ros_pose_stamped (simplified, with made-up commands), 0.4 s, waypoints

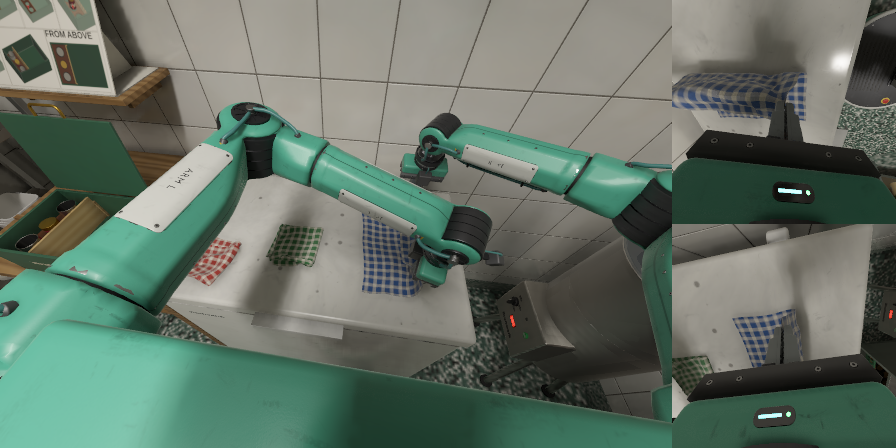R 696 -132 135, 17 6 -98, 3 -100 -5, 2. L 435 -136 136, 24 6 -97, -95 24 -22, 2. Base. Head 9 52. Camera 131 11 654, 61 9 -79, 15 -99 0
right_pose: {position: {x: 0.6964, y: -0.1319, z: 0.1347}, orientation: {x: -0.996, y: -0.011, z: -0.086, w: 0.027}}
right_gripper: {position: 0.0021}
left_pose: {position: {x: 0.4351, y: -0.1359, z: 0.1364}, orientation: {x: -0.615, y: 0.778, z: -0.052, w: 0.116}}
left_gripper: {position: 0.0016}
base: {forward: 0.0000, left: 0.0000, turn_left: 0.000}
head: {pan: 0.150, tilt: 0.901}

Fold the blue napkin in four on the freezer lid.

right_pose: {position: {x: 0.6929, y: -0.1014, z: 0.1180}, orientation: {x: -0.995, y: -0.024, z: -0.089, w: -0.033}}
right_gripper: {position: 0.0029}
left_pose: {position: {x: 0.4324, y: -0.1114, z: 0.1194}, orientation: {x: -0.631, y: 0.766, z: -0.099, w: 0.078}}
left_gripper: {position: 0.0027}
base: {forward: 0.0000, left: -0.0001, turn_left: -0.001}
